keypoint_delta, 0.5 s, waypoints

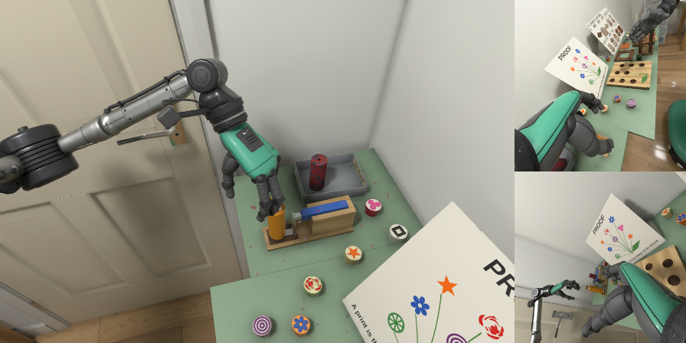R -26 450 -41, -31 -10 94, 91 26 33, 96, tips 15 -12 123, 21 106 124, 4 106 125, -13 107 122, -28 104 102. L -53 473 334, -16 97 -19, -80 -1 59, 59, tips 15 -10 124, 24 -84 126, 7 -84 125, -10 -40 66, -22 -39 59. Base. Camera 691, -6 76 65, 100 7 0

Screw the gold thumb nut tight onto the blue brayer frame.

done
